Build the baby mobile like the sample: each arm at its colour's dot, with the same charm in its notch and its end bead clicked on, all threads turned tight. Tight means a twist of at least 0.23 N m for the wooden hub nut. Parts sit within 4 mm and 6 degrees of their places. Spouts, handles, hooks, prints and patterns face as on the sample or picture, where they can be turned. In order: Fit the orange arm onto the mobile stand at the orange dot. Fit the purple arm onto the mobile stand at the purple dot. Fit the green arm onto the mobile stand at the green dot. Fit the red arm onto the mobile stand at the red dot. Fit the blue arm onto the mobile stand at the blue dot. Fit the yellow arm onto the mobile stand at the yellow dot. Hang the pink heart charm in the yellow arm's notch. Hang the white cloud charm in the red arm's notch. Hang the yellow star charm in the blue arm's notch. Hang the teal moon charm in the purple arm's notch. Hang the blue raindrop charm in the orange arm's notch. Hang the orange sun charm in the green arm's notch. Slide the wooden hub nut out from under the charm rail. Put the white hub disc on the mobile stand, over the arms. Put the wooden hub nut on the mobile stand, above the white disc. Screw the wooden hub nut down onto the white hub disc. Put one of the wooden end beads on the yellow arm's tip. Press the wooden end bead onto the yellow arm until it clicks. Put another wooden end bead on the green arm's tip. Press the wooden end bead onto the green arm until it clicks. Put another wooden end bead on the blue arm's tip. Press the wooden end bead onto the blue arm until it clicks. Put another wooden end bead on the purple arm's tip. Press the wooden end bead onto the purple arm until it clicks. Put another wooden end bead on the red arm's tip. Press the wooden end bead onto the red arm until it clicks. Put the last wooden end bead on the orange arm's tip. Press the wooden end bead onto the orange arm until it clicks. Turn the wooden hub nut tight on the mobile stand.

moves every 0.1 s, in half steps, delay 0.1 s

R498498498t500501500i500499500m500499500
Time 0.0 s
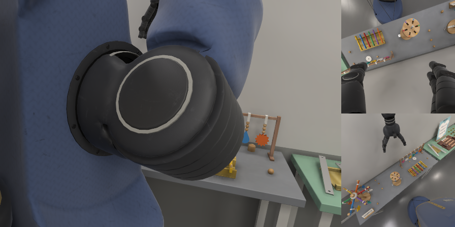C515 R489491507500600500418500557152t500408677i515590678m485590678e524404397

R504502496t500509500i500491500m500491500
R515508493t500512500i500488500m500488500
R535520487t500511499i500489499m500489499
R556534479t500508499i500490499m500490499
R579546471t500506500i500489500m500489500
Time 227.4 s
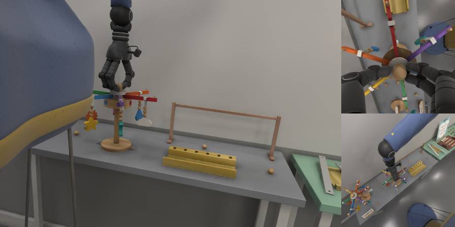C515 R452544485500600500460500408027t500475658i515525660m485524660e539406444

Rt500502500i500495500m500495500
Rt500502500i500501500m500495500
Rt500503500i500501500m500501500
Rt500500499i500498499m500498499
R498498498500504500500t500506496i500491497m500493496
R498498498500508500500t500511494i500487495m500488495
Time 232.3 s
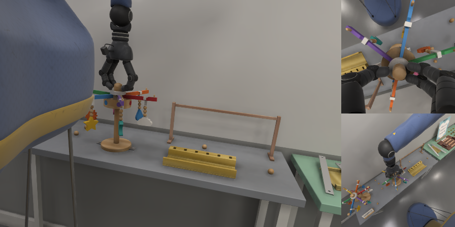C515 R453545484500600500420500560036t500470658i515529660m485528660e546421445

R496478502e498480496
R495464510502494500500e487450493
R494452522502486498500t500504501i500496500m500496500e476432494
R490442545502476498500t500503499i500497499m500497499e470438497
R484444571502468498500t500500501i500499500m500499500e461456507
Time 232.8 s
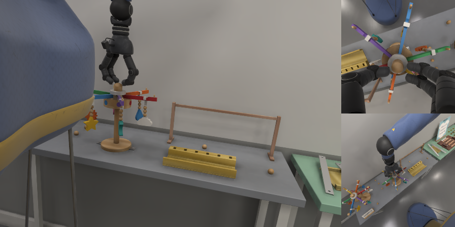C515 R452537488501600501416500554032t500472659i515527660m485527660e541408444

R478458596502462498500t500502499i500497499m500497499e448474518
R470478610504460498500t500508496i500492497m500492497e435488529
R460504611504464498500t500499500i500499500m500500501e424510540
R453528600504470498500t500504499i500496499m500497499e420526545
R444556586504476498500t500498503i500503502m500503502e420544547
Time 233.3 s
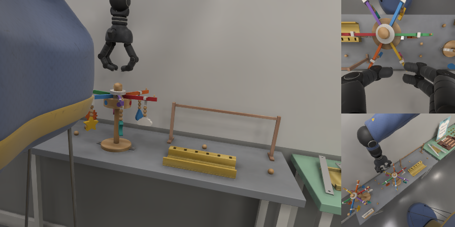C515 R445532514501600503403500524024t500476657i515522659m485522659e523406452

R440578569504482500500i500502501e420560547
R437596553504484500500t500498501e424572544
R438606545506484501500e424580542
R436610541506484501500e422584537
R436610541504484500500
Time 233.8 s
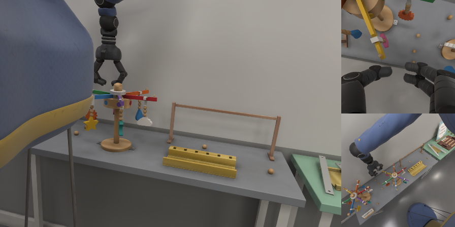C515 R430554531500600504400500507026t500475659i515524660m485524660e502423463

R434610541504484500500
R438608539506484499500
R443602535506486501500
R451590530504488500500
R464570521504492500500e453584506
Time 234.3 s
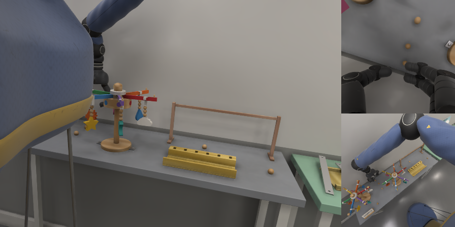C515 R415582542500600506400500493026t500475658i515524660m485524660e481445468

R475552510504496500500
R490534503502498500500
R494520499
R498508498
R500504498
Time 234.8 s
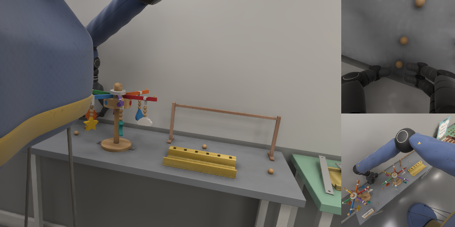C515 R410593545499600506401500489026t500475658i515524660m485524660e476454468

R500500498
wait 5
R500498498
hold
hold
R500502498
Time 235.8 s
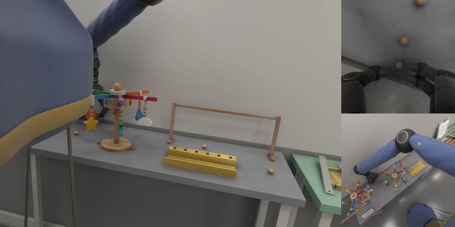C515 R410593545499600507401500489026t500475658i515524660m485524660e477454468

R498508496
R498516496
R498522498e496536496
R498526498e494544497
R498524500t500505500i500496500m500496500e492544497
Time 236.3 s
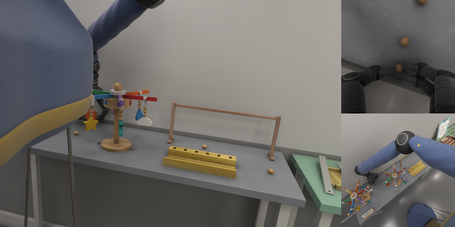C515 R410597545499600507401500489026t500475658i515524660m485524660e477458468

R498518498t500506500i500495500m500495500
R500512498m500495500
Rt500503500i500495500m500495500
R498500498t500502500i500495500m500495500
Rt500502500m500495500
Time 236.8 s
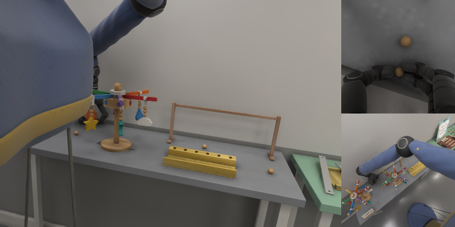C515 R410601545499600507401500489015t500480659i515518659m485519660e476463467

Rt500503500i500496501m500495500
Rt500499500i500496501m500499500
Ri500496501
R500500498t500500499i500501500m500498499
Rt500504499i500501500m500497499
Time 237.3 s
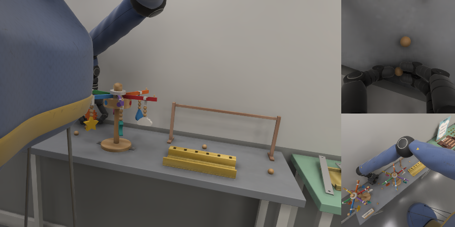C515 R410601545499600507401500489010t500481659i515512660m485515661e476463467

hold
Rt500503499
Ri500499500m500497499
R498496498
R498492498
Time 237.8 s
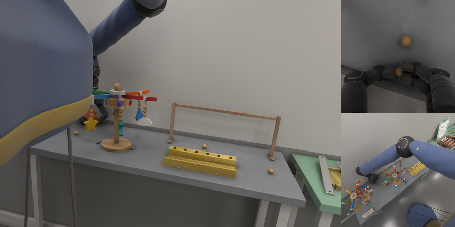C515 R410602545499600507401500489008t500483658i515513659m485514661e476463467

R498484498
R500472496
R507456493
R513440487
R526422478502500500500
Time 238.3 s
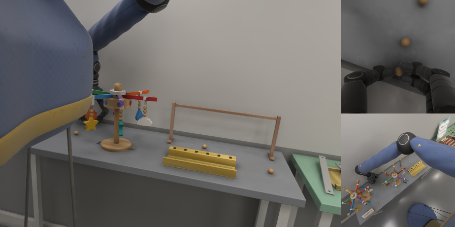C515 R412593544499600507401500489008t500482658i515513659m485514661e481457468

R539410469e569434496
R549400462e577424491
R552394458500500502500e582424485
R556392459e584424479
R558394457500500500500e580428475
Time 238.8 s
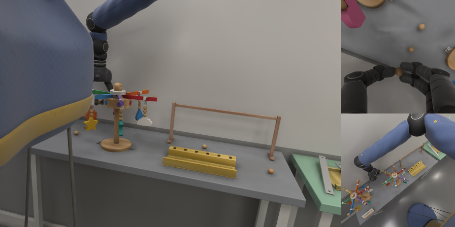C515 R424568534498600510401500489008t500482658i515513659m485514661e504436464

R556394457e577430470
R556396457500500500500e575432466
R550406460e565442467
R543422466e553452470
R528450476498500500500e532470481
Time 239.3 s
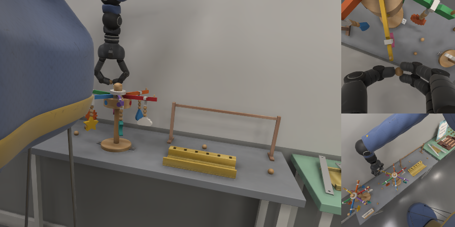C515 R439543524498599511401499489008t500482658i515513659m485514661e523419455

R517474485
R507494493
R500504496
R498508498
hold
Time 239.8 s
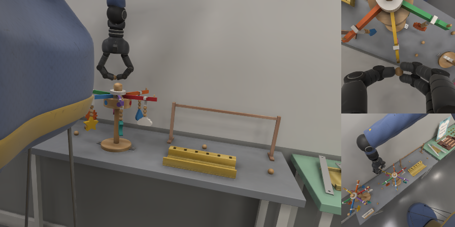C515 R441541522498599511401499489008t500482658i515513659m485514661e526417454

R498500498
hold
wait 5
R496498500
hold
hold
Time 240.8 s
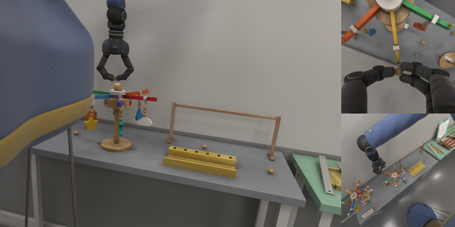C515 R441542522498599510401499489008t500482658i515513659m485514661e526418454

hold
R499498494
R499500492
R501502488
R501504484
R503506484
